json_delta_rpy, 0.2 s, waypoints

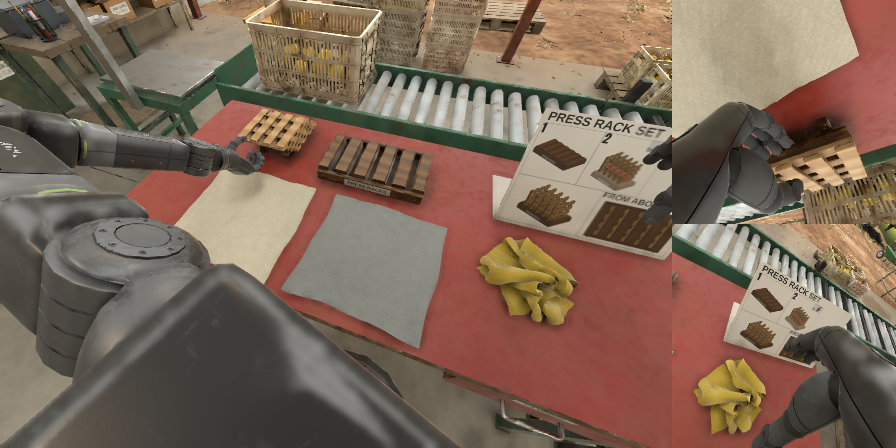R 472 -134 1184, 0 0 -100, 100 0 0, 96, tips 15 -12 123, 21 106 124, 4 106 125, -13 107 122, -28 104 102. L 396 645 917, 91 41 -7, -1 17 99, 37, tips 15 -21 124, 21 -73 125, 4 -73 125, -12 -74 122, -28 -76 109. Base. Head 37 54. Camera 55 46 1418, 45 35 -82, 61 -80 -1

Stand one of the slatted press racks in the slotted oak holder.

{"right": {"position": {"x": 0.1, "y": 0.0, "z": -0.1}, "rotation": {"roll": 0.0, "pitch": 0.2, "yaw": 0.0}}, "left": {"position": {"x": 2.1, "y": 22.5, "z": -24.8}, "rotation": {"roll": 9.4, "pitch": 0.4, "yaw": -6.8}, "thumb": {"thumb_x": 0.1, "thumb_y": 0.4, "thumb_z": -0.2}, "index": {"index_x": 0.0, "index_y": -0.1, "index_z": 0.0}, "middle": {"middle_x": 0.0, "middle_y": -0.1, "middle_z": 0.1}, "ring": {"ring_x": 0.0, "ring_y": 0.1, "ring_z": 0.0}, "little": {"little_x": 0.2, "little_y": 0.3, "little_z": 0.0}}, "base": {"forward": 0.3, "left": 0.5, "turn_left": 0.0}, "head": {"pan": -0.2, "tilt": 0.0}}
